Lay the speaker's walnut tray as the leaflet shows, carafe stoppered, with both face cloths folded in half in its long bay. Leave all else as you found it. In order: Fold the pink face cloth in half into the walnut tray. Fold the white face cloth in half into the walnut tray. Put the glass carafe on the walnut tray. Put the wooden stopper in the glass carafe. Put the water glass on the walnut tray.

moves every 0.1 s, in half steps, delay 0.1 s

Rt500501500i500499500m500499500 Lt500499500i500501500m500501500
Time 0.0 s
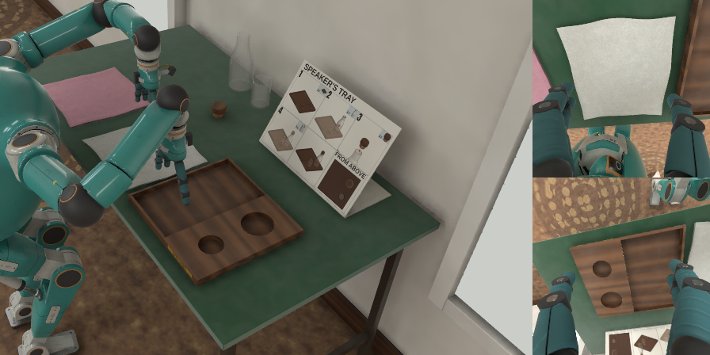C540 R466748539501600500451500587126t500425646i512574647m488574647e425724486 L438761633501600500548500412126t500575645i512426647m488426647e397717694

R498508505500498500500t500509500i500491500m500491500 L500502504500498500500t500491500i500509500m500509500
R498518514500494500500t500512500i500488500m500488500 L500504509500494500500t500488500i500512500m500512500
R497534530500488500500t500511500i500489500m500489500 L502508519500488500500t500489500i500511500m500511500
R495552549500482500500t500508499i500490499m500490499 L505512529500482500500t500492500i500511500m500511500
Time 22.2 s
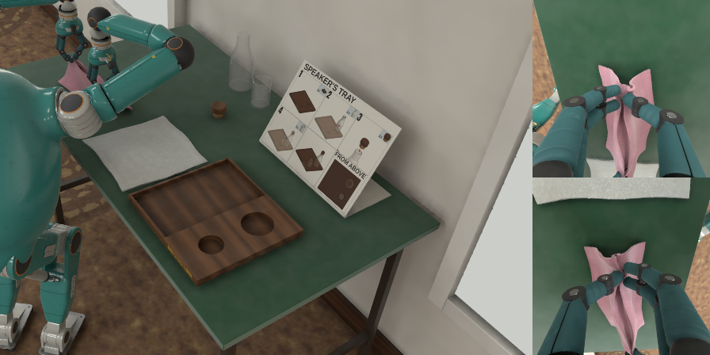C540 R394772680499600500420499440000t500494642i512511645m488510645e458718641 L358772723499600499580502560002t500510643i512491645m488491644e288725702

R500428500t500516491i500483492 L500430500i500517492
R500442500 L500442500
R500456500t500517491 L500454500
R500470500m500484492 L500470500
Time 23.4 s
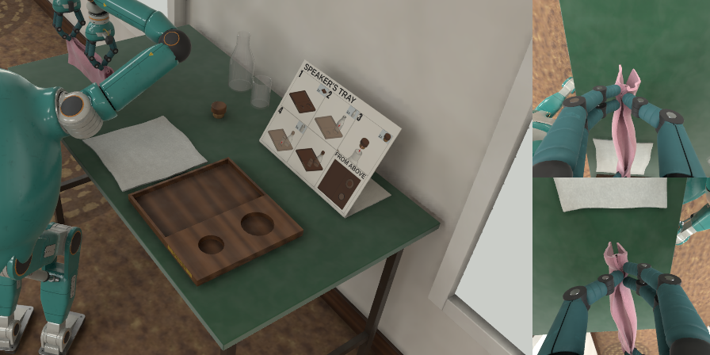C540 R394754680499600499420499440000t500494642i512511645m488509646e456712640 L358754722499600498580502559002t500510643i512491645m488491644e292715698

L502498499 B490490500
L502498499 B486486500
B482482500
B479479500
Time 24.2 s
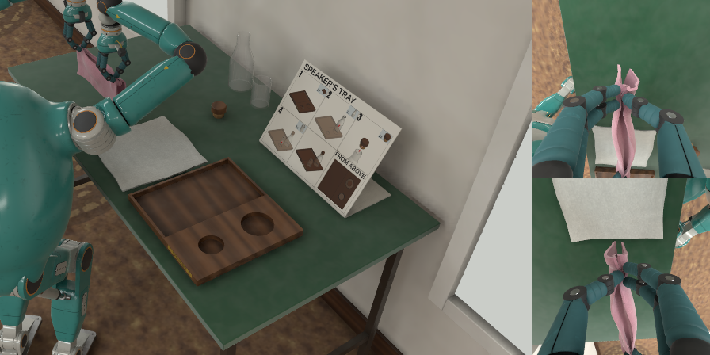C540 R408754661500600499420499440000t500494642i512511645m488509646e468712624 L372754704499600498580502559002t500510643i512491645m488491644e304715682

R501500502 B465466500
B464464500
B463463500
B462463499
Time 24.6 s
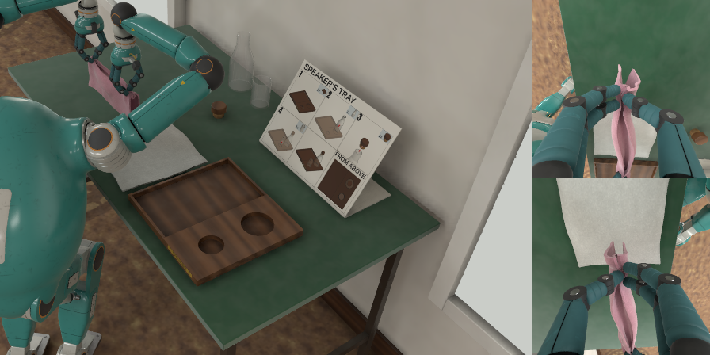C540 R421754644499600499420499440000t500494642i512511645m488509646e481712607 L385754687499600499580502559002t500510643i512491645m488491644e318715665

B462463499
B463463500
B464463500
B465465500
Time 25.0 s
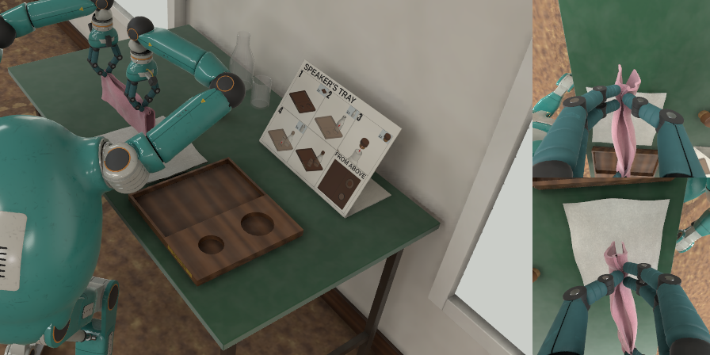C540 R435754625499600499420499440000t500494642i512511645m488509646e495712588 L400754668499600499581502559002t500510643i512491645m488491644e332715646

B466467500
B468469499
B471471499
B474474500
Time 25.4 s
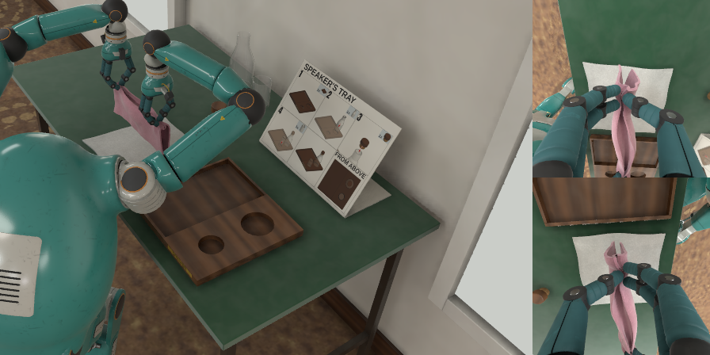C540 R448754608499600499420499440000t500494642i512511645m488509646e508712571 L412754651499600499581502559002t500510643i512491645m488491644e345715629

B478478500
B481481500
B485485500
B488489500
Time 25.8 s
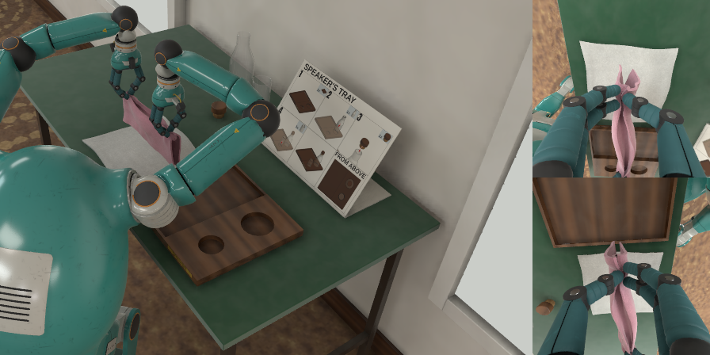C540 R456754598499600499420499440000t500494642i512511645m488509646e517712559 L421754641499600499581502559002t500510643i512491645m488491644e354715618

B492493500
hold
hold
hold
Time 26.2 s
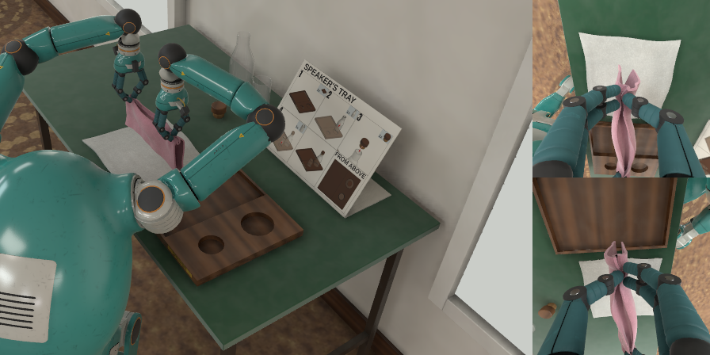C540 R458754595499600499420499440000t500494642i512511645m488509646e520712555 L423754638499600499581502559002t500510643i512491645m488491644e357715613

hold
hold
hold
hold
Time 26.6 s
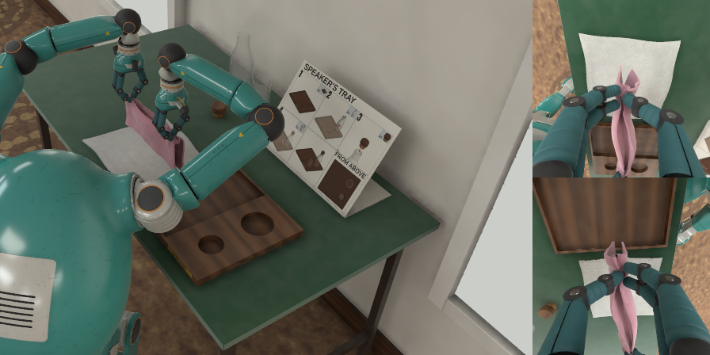C540 R458754595499600499420499440000t500494642i512511645m488509646e520712555 L423754638499600499581502559002t500510643i512491645m488491644e356715614

hold
R510500498500496500500 L504500489500494500500
R521500492500488500500 L509500476500488500500
R536500487500480500500 L514498460500482500500
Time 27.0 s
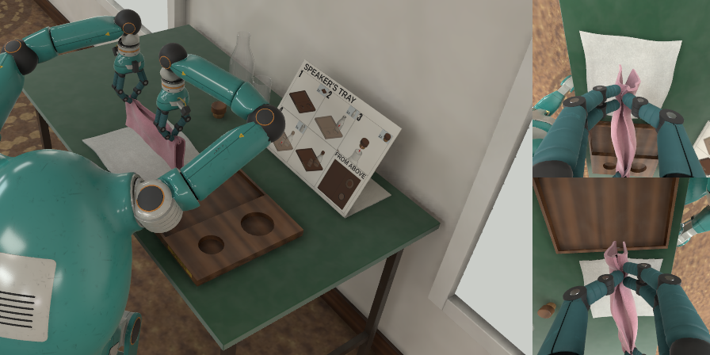C540 R460754595499600499421499438000t500494642i512511645m488509646e520712555 L423754636499600498579502562002t500510643i512491645m488491644e356715614

R550498485500474500500 L521498446500474500500
R562498482500468500500m500483492 L525500435500468500500
R566500480500464500500 L527500427500464500500
R564500481500464500500 L528498425500462500500
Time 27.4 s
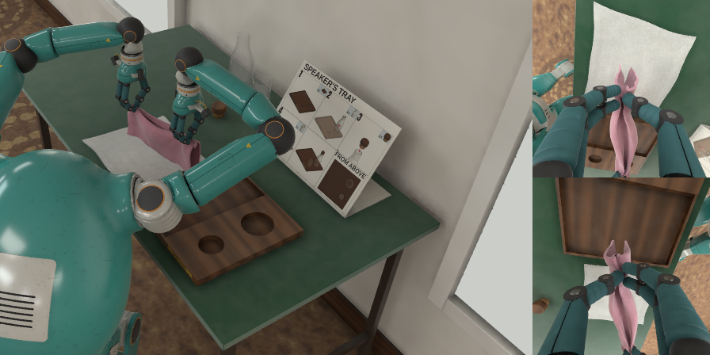C540 R471754591499600499436499423000t500495642i512508645m488509645e526715547 L428754624499600499564502577002t500510643i512492645m488491644e357713613

R562498482500464500500t500513493i500490496m500485493 L530498424500464500500
R560498482500464500500i500490496 L531500425500464500500
R558500486502464499500t500491506i500505504m500505504 L534500426499464498500i500517492
R536500492502478499500t500493506i500502504m500503504 L521498455499476498500t500482491
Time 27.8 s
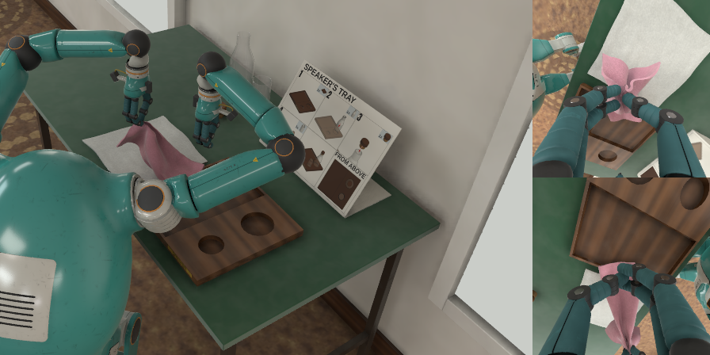C540 R485754587499600499460499408000t500502640i512503643m488501643e532719536 L434754607499600499541501591001t500510643i512492645m488492644e361710610

R512500497499492498500 L506500484
Rt500498502i500499500m500499500
Rt500507497i500491496m500492496 Lm500514494
Rt500501500i500497499m500497499
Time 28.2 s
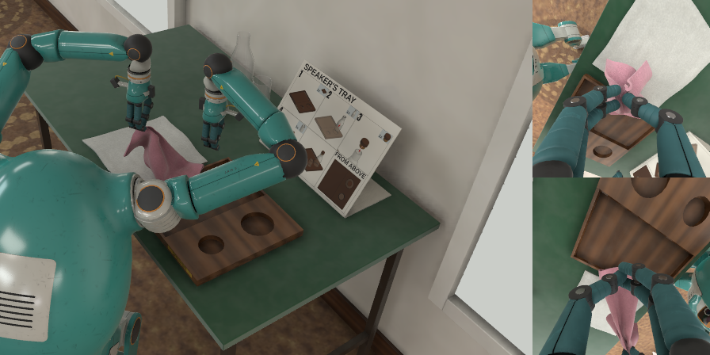C540 R488754586500600499466499406000t500499643i512504646m488502646e533721533 L436754603500600499534501594001t500510643i512492645m488491644e363708609

Rt500497501i500499500m500501500
Rt500496501i500501500 L500500500i500518492
Rt500496501m500501500 Lt500481490
hold
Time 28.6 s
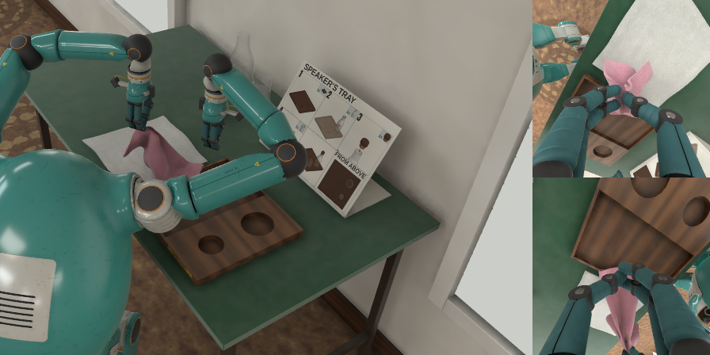C540 R488754586500600499466499406000t500499642i512504646m488502646e533720533 L436754603500600499534501594001t500510643i512492646m488492645e363708609

Lm500514493
hold
Rt500496501m500502500
hold
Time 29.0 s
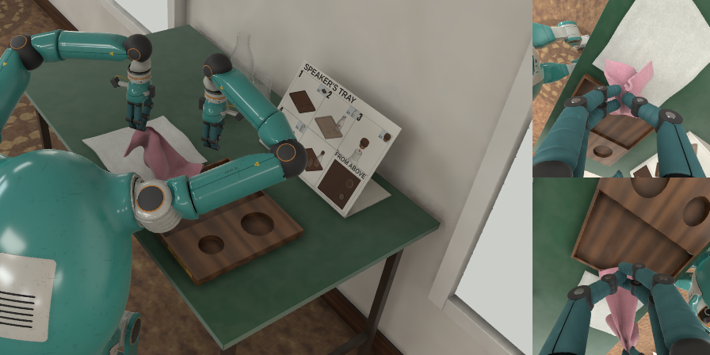C540 R488754586500600499466499406000t500498642i512504646m488502645e533720533 L436754603500600499534501594001t500510643i512492646m488492645e363708609

Rm500502501
Rm500503501
Rt500496501
Rm500503501
R504500498t500491502i500506501m500508502 L500490500
R507498497t500476505i500520503m500521504 L503478501
R512496492t500464504i500530503m500534503 L509456500
R517494490t500468501i500530500m500533500 L513434500500502500500
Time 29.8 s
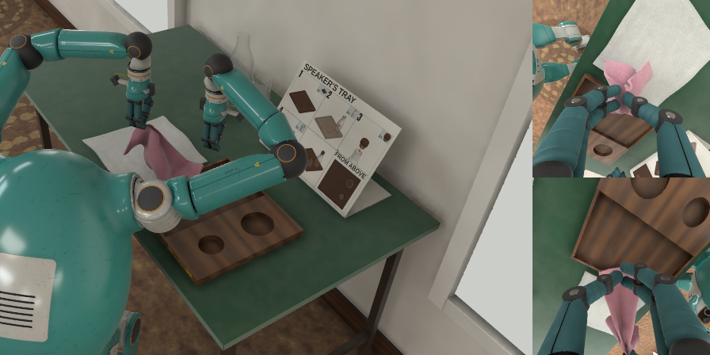C540 R489754586500600499466499406004t500489644i512510647m488510647e534721532 L436751603500600499534501594001t500510643i512492646m488492645e363707608

R524492486500504500500t500479499i500522499 L524420500500508500500
R525492484500508500500i500512498m500511498 L535416499500514500500
R525494484500512500500t500497500i500505499 L547426500502520499500
R524494484500516500500m500501499 L555442500502526499500
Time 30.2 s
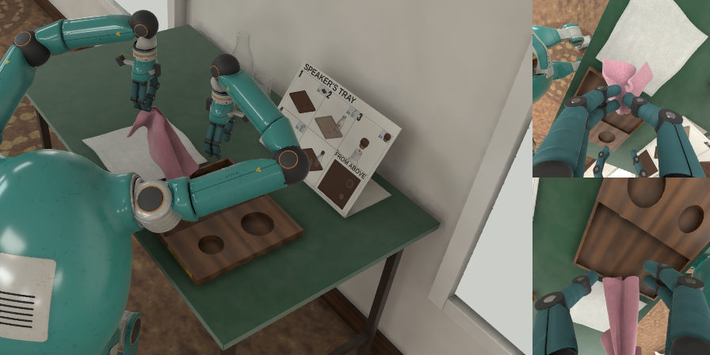C540 R493752583500600499463499407066t500458645i512540647m488541648e535722528 L441735603500600498540502592001t500510643i512492646m488492645e371701602

R519494489500518500500t500501500 L555458500503530501500
R515496490500516500500t500501500m500499500 L549472501503528501500
R510498493502514499500i500499500 L542482500502524499500i500518491
R508498494502512499500 L536486501502520499500
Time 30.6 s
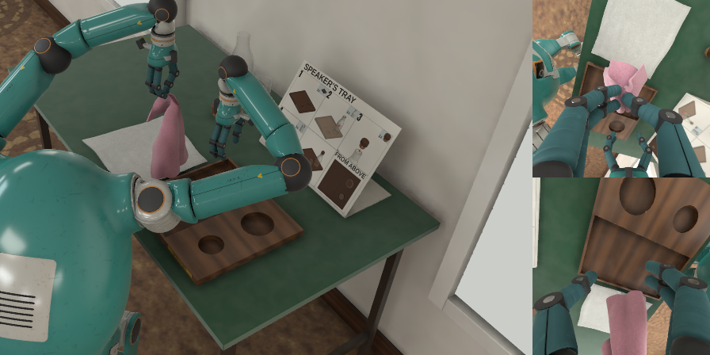C540 R498751580500600500452499412067t500457645i512541647m488542647e536724524 L453725603499600499558501581000t500510643i512492646m488492644e387698590

R506498495500510500500t500501501m500499500 L527490501502514499500
L518494500502510499500
R502498499500502500500 L509496500502506499500
Rt500501500 L503498501
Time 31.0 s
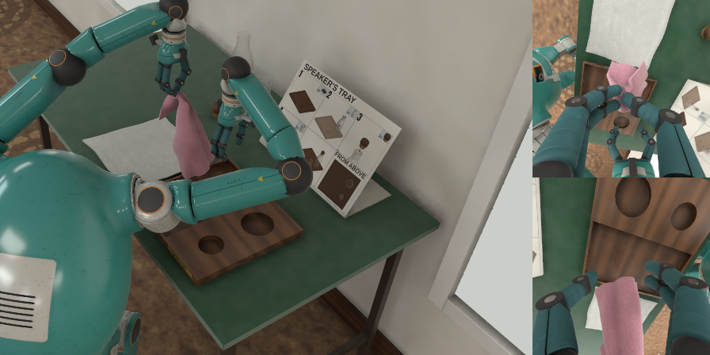C540 R499751579500600500446500416065t500458646i512540647m488541647e537725523 L459723603500600500567501574000t500509643i512493646m488492644e398700580

R500500500
hold
hold
hold
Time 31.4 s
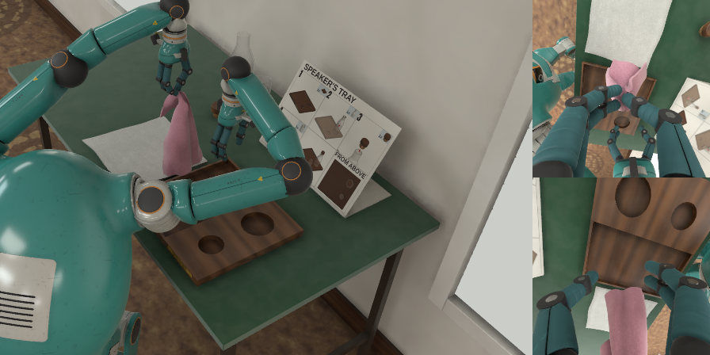C540 R499750579500600500446500416065t500459646i512540647m488541647e537725523 L459722603500600500568500573000t500509643i512493646m488492644e398700579

hold
L499498498
Lm500514494
hold
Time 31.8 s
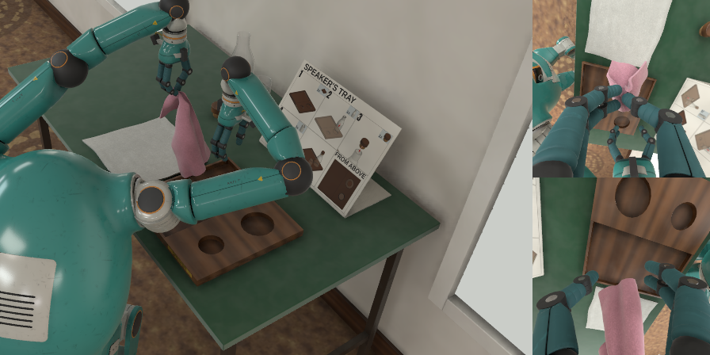C540 R499750579500600500446500416065t500459646i512540647m488541647e537725523 L459722603500600500568500573000t500509643i512493646m488492644e398699579

hold
Lt500481490
Lm500514493 B502502500
B506506500
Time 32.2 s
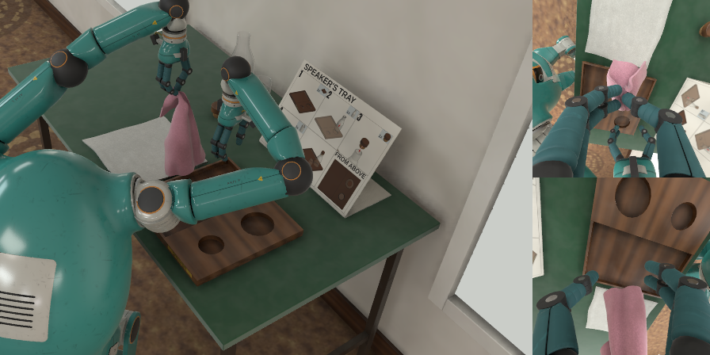C540 R499750579500600500446500416065t500459646i512540647m488541647e537725523 L459722603500600500568500573000t500510643i512493646m488493645e398699579

B510511500
B515516500
B519520500
B522523500
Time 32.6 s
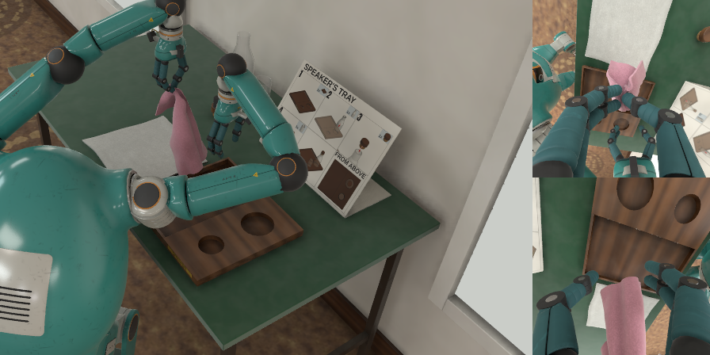C540 R495750584500600500446500416065t500459646i512540647m488541647e533725528 L456722607500600500568500573000t500509643i512493646m488493645e394699584

B525526500
B528529500
B530531501
B532534501
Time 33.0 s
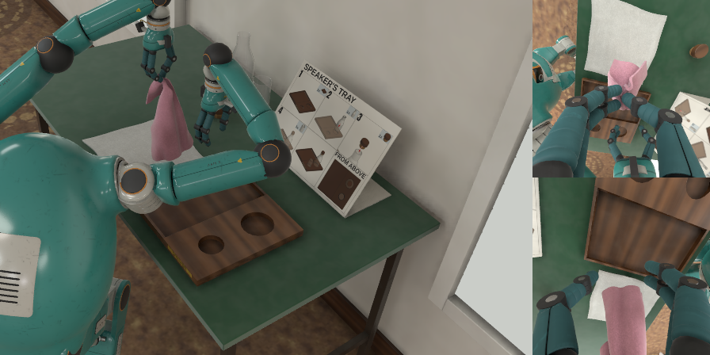C540 R486750596500600500446500416065t500459646i512540647m488541647e523725540 L446722620500600500568500573000t500509643i512493646m488493645e385699596

B534536500
B535536500
B535537500
B535537500
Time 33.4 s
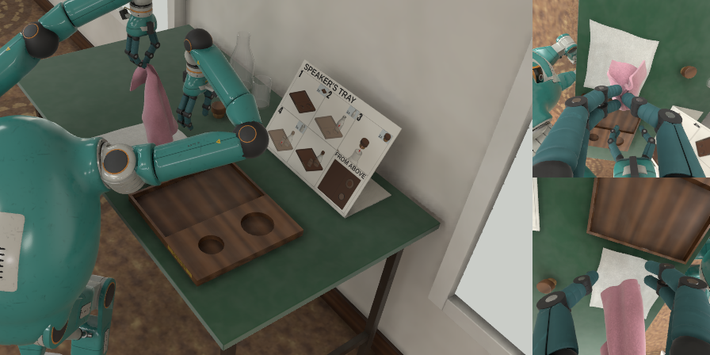C540 R472750613500600500446500416065t500459646i512540647m488541647e509725557 L432722637500600500568500573000t500509643i512493646m488493645e371699613

B535536500
B534535500
B532534500
B530532500
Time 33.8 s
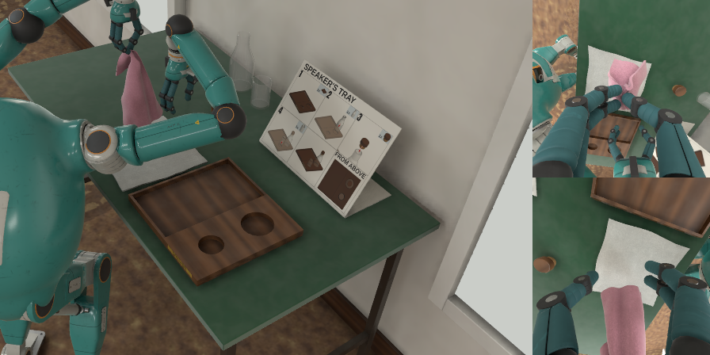C540 R458750631500600500446500416065t500459646i512540647m488541647e496725574 L418722654500600500568500574000t500509643i512493646m488493645e357699630

B528529501
B525526501
B522523500
B518519500
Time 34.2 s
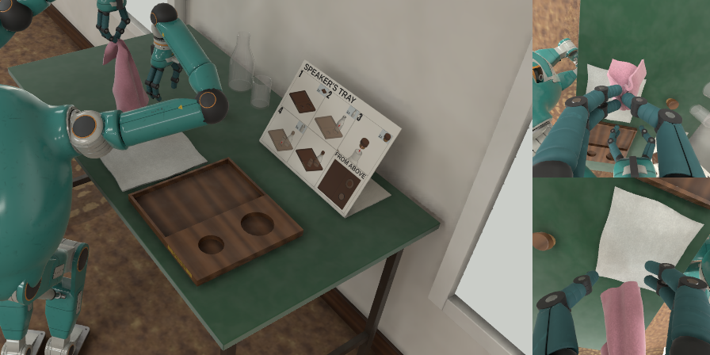C540 R446750645500600500446500416065t500459646i512540647m488541647e484725589 L406722669500600500568500574000t500509643i512493646m488493645e345699645

B514515500
B510511500
B506507500
hold
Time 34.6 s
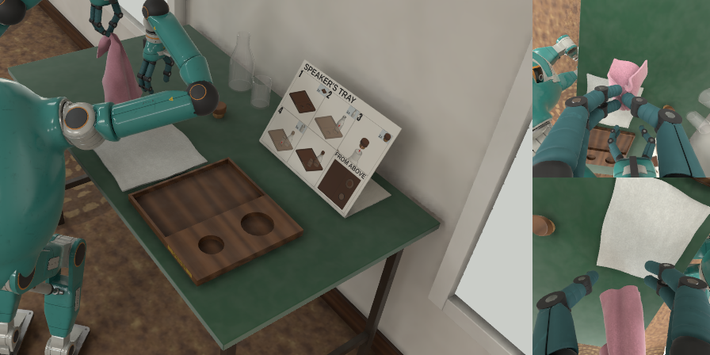C540 R440750653500600500446500416065t500459646i512540647m488541647e478725596 L400722676500600500568500574000t500509643i512493646m488493645e339699652

hold
hold
hold
hold
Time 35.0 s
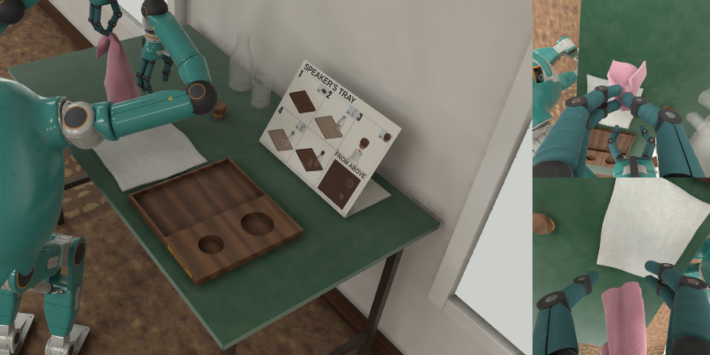C540 R440750653500600500446500416065t500459646i512540647m488541647e477725597 L400722676500600500568500574000t500509643i512493646m488493645e339699653

R499502503500504500500 L498510505500504500500
R497502504500506500500 L498522510500508500500
R493504508500510500500 L495536518500510500500
R491506509500512500500 L492546526500512500500
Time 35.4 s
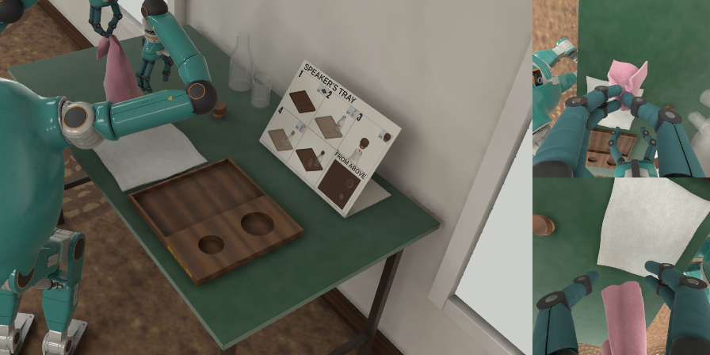C540 R439751653500600500444500417065t500459646i512540647m488541647e477725597 L400725678500600500570500572000t500509643i512493646m488493645e337700656

R487508510500512500500 L484550532498512501500
R482510513500512500500 L478550537498510501500
R478512515500510500500 L470550543499508498500
R475512516500508500500 L463550548
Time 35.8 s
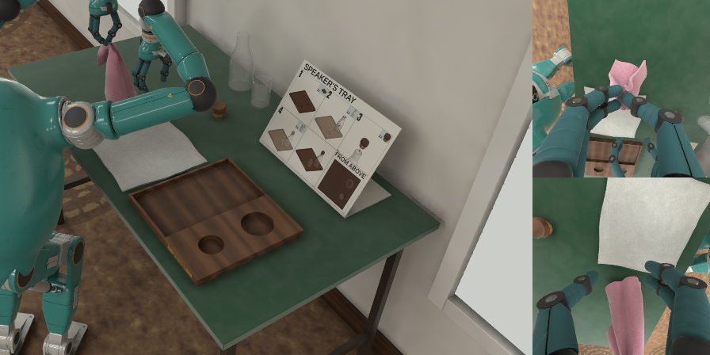C540 R437752656500600500437500423065t500459646i512540647m488541647e477724600 L397735684500600500576500565000t500509643i512494645m488493645e330704666

R472512516500506500500 L460550550500502500500
R470514516500506500500 L460548550
R472514516500508500500 L461548549500502500500
R473514517500508500500 L462548551500502500500
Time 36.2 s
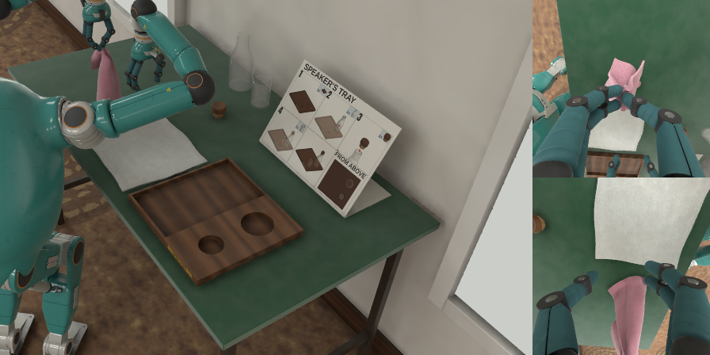C540 R431755659500600500432500426065t500459646i512540647m488541647e475722604 L388746695500600500577500564000t500509643i512494645m488493645e320710677

R473514517500506500500 L460548552500502500500
R472512516500506500500 L460550550500502500500
R472512516500508500500 L460550550
R472514516500508500500 L461548549500502500500
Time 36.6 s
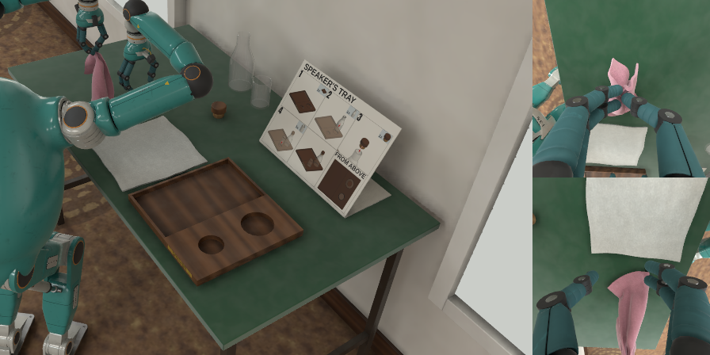C540 R424758663500600500429500430065t500459646i512540647m488541647e473719610 L380757707500600500578500562000t500509643i512494645m488493645e311716684

R473514517500506500500 L461546549500502500500
R473512517501506502500 L463546548500502500500
R474512515501506502500 L465546543500502500500
R477512513500506500500 L471544536
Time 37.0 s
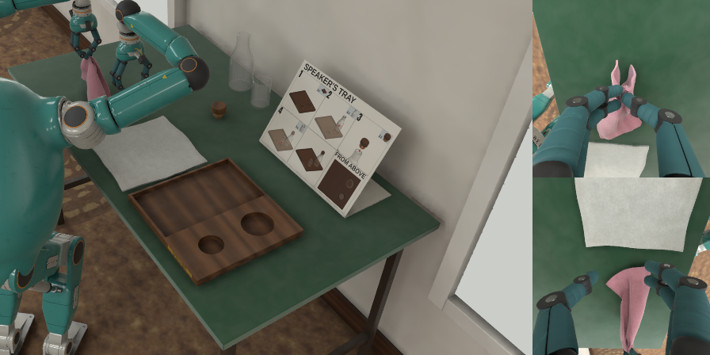C540 R418761667500600500425500434065t500459646i512540647m488541647e470718615 L371768718500600500579500561000t500509643i512494645m488493645e304723688

R479512512500506500500 L479542526
R481512511500504500500 L486542518
R483514510 L492542511
R483514510500502500500e493504519 L495544504500502500500
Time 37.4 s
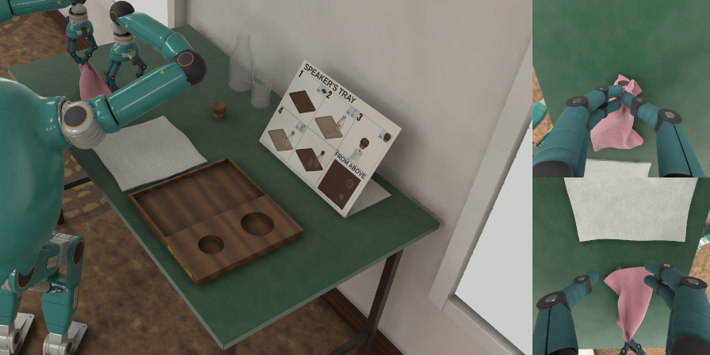C540 R413764670500600500422500437065t500459646i512540647m488541647e468716620 L366777724500600500579500561000t500509643i512494645m488493645e301728690

R483514510 L497544504
R485514510500502500500 L499544503
R485512510 L498542501
R486512507501502502500 L498538501
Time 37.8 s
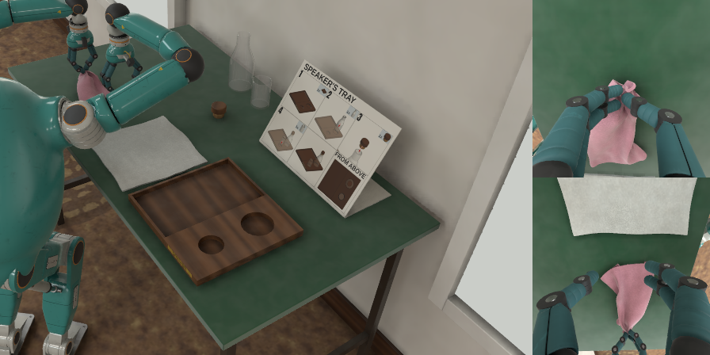C540 R410767672500600500421500438065t500459646i512540647m488541647e466716624 L365787725500600500580500560000t500509643i512494645m488493645e299733691

R489510505 L500528500
R494506505500502500500 L500520500t500481490
L499514498i500516492
hold
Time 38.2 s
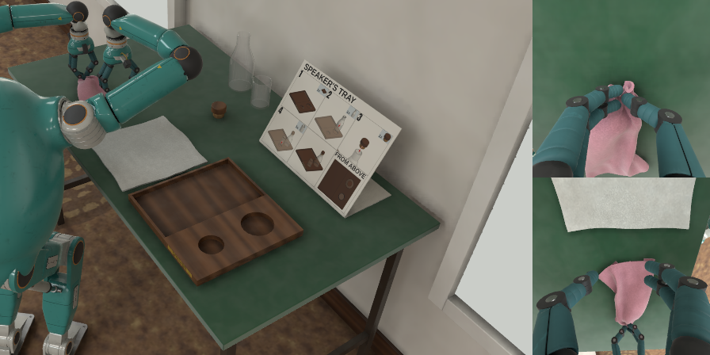C540 R407769673500600500421500439065t500459646i512540647m488541647e465716626 L365793725500600500580500560000t500509643i512494645m488493644e299736692

R500500500
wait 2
R492508502t500504500i500496500m500496500
R482520504t500512500i500488500m500488500
R472532507500502500500t500512500i500488500m500488500
